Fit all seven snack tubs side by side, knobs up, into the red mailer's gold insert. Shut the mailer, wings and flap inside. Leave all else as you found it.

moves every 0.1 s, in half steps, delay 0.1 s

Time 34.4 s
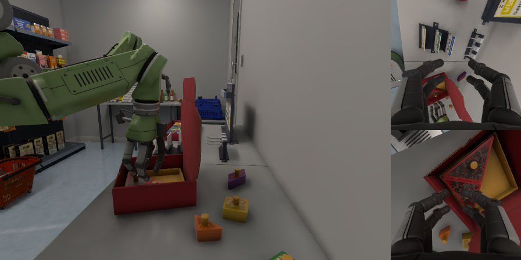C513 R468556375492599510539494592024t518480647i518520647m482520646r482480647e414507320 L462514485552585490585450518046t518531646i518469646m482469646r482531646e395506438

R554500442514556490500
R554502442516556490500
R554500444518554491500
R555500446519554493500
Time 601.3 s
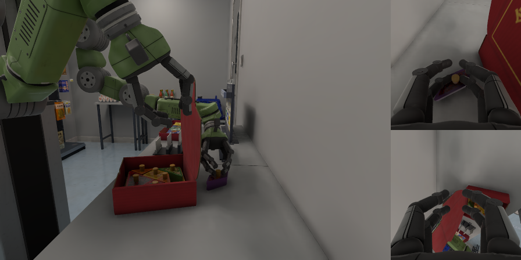C513 R489514346544585530415550483024t518480646i518520647m482520647r482480646e407507356 L517566404508556418400500490011t518512647i518486647m482484647r482515647e437514464

Lt500494500i500505500
Lt500495500i500505500r500500499
L498496500i500505500
L502484502i500505499
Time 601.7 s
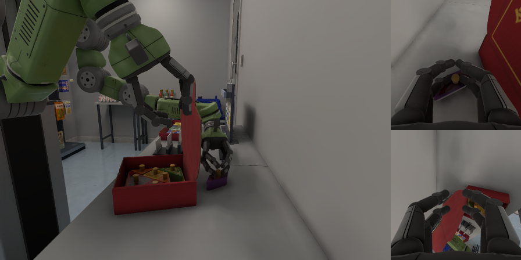C513 R489514346544585530415550483024t518480646i518520647m482520647r482480646e407507356 L517566404508556418400500490000t518506647i518491647m482484647r482515647e437514464

L513472504t500496498i500505498m500506498r500493498
L536468509500498500500t500493496i500508495m500510496r500489496
L558472515500494500500t500496498i500504498m500507498r500493498
L569484517500484500500i500504498m500506498r500494498
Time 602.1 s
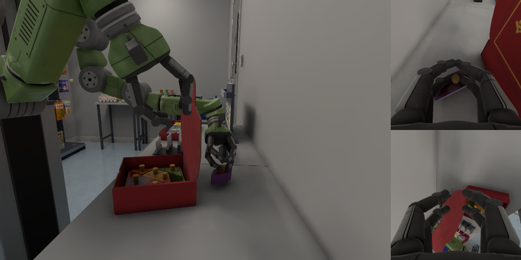C513 R489514346544585530415550483024t518480646i518520647m482520647r482480646e407507356 L521562405508556418401500490000t518505647i518492647m482485647r482514647e440512464

L566498515500474500500
L556510513500470500500
L546516513500472498500
L528522509500478498500
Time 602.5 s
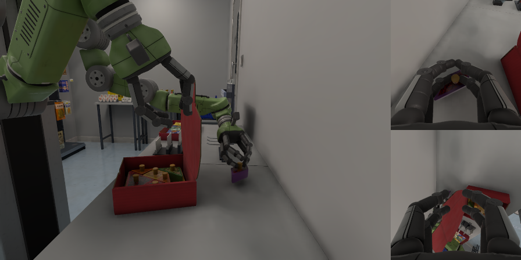C513 R490514346544585530415550483024t518480646i518520647m482520647r482480646e407507356 L536562408522556420404499473000t518504647i518492646m482485647r482513647e447510464

L513524505500486498500
L502516502i500504498
hold
hold
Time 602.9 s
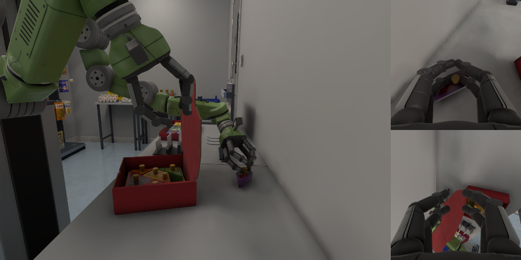C513 R489514346544585530415550483024t518480646i518520647m482520647r482480646e407507356 L540566409529556422406500465000t518504647i518492646m482485647r482513647e447512464

hold
Lt500498498
hold
hold
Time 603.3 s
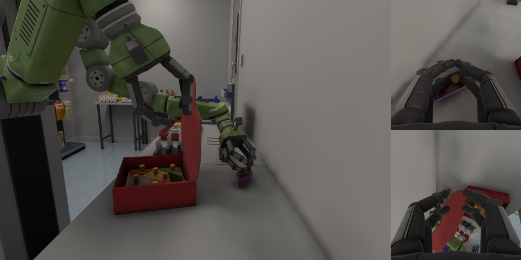C513 R489514346544585530415550483024t518480646i518520647m482520647r482480646e407507356 L540566409529556422406500465000t518505646i518492646m482485647r482513647e447512464

Li500503499
Lt500502500i500499500m500503499r500497499
Lt500510500i500492500m500498499r500503499
Lt500515501i500488501m500495500r500506500
Li500489501m500495500r500506500
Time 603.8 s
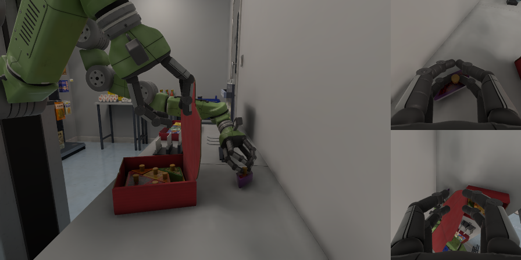C513 R489514346544585530415550483024t518480646i518520647m482520647r482480646e407507356 L540566409529556422406500465001t518508646i518491646m482485647r482514647e447512464

Lr500505500
Lt500502500r500502500
L498500500
L498498500
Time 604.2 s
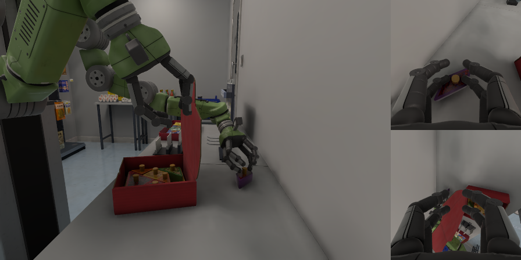C513 R489514346544585530415550483024t518480646i518520647m482520647r482480646e407507356 L540566409529556422406500465025t518520647i518480647m482480647r482520647e447512464

L498484500
L498466502502500500500
L505454507507506503500
L510454510513512504500
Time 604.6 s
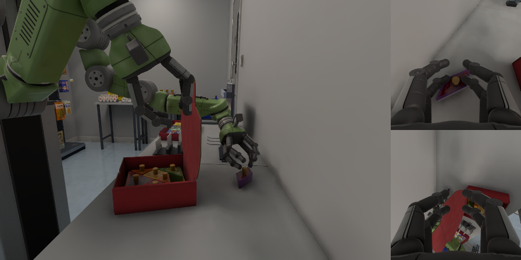C513 R489514346544585530415550483024t518480646i518520647m482520647r482480646e407507356 L540562410529557423406500465025t518520647i518480647m482480647r482520647e446511464

L505466503515516503500
L493484493513514504500
L488504490509510504500
L491516494507506503500
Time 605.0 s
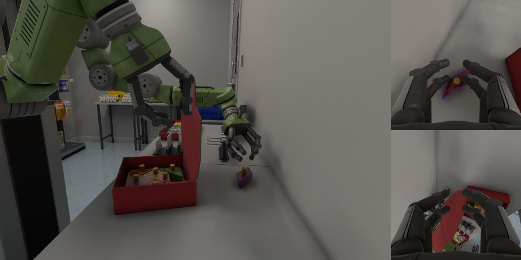C513 R490514346544585530415550483024t518480646i518520647m482520647r482480646e407507356 L540557410520564426403500474025t518520647i518480647m482480647r482520647e451505463

L493514497
L496506501500502500500
hold
hold
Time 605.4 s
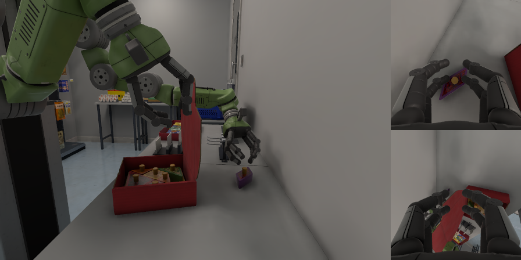C513 R489514346544585530415550483024t518480646i518520647m482520647r482480646e407507356 L539559409517566427403500477025t518520647i518480647m482480647r482520647e453504462

L500512500
L502526498
L500532498
L498528500
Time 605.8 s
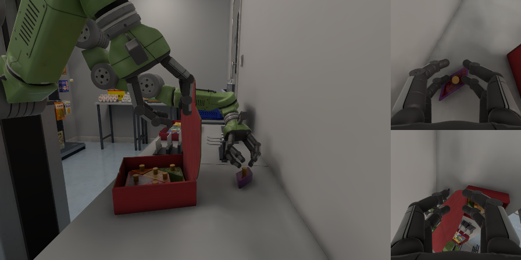C513 R489514346544585530415550483024t518480646i518520647m482520647r482480646e407507356 L540563409517566427403500477025t518520647i518480647m482480647r482520647e454505462

L496518503
hold
hold
L498498500
Lt500497500i500504500m500503500r500497500
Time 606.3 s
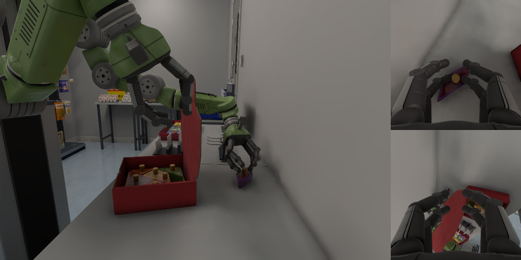C513 R489514346544585530415550483024t518480646i518520647m482520647r482480646e407507356 L540566409517566427403500477025t518520647i518480647m482480647r482520647e454506462

Lt500495500i500506500m500505500r500495500
Lt500495500m500505500
Lt500495500i500506500m500506500r500495500
Lt500495500i500506500m500506500r500495500
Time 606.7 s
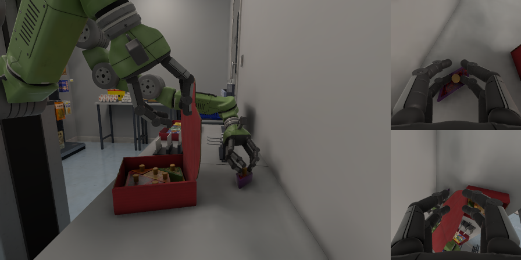C513 R489514346544585530415550483024t518480646i518520647m482520647r482480646e407507356 L540566409517566427403500477015t518515647i518485647m482484647r482516647e454506462

Lt500495500i500506500m500503500r500498500
Lt500495500i500506499m500500499r500500499
Lt500495500i500506499m500500499r500500499
Lt500495500i500505499
